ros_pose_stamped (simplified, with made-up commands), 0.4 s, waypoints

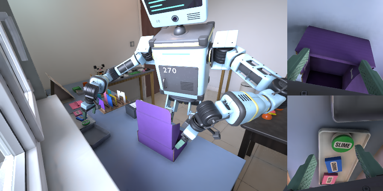R 508 -470 85, 5 -37 -93, 99 11 1, 70. L 449 155 86, -7 -44 -89, 99 -15 0, 90. Base. Camera 944 280 552, -76 -51 -41, -53 85 -7
right_pose: {position: {x: 0.5077, y: -0.4705, z: 0.0852}, orientation: {x: 0.656, y: 0.730, z: -0.122, w: 0.146}}
right_gripper: {position: 0.0700}
left_pose: {position: {x: 0.4494, y: 0.1551, z: 0.0856}, orientation: {x: 0.737, y: 0.635, z: -0.176, w: 0.149}}
left_gripper: {position: 0.0902}
base: {forward: 0.0000, left: 0.0000, turn_left: 0.000}

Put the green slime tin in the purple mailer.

right_pose: {position: {x: 0.5159, y: -0.4773, z: 0.0722}, orientation: {x: 0.690, y: 0.698, z: -0.129, w: 0.140}}
left_pose: {position: {x: 0.4484, y: 0.1564, z: 0.0703}, orientation: {x: 0.739, y: 0.636, z: -0.171, w: 0.143}}
base: {forward: 0.0002, left: -0.0001, turn_left: 0.000}
